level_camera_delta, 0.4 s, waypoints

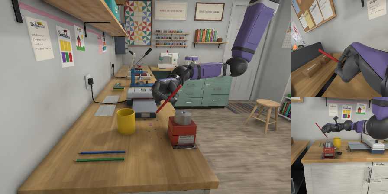R 72 165 424, 7 49 -87, -93 -27 -23, 0, tips 17 39 103, 20 54 102, 7 33 72, -8 29 66, -17 30 58. Base. Camera 353, 0 33 95, 100 -1 0

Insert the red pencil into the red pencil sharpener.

R519470542459523476501t501503498i501498498m500500501r500501498l501500501 B500500500
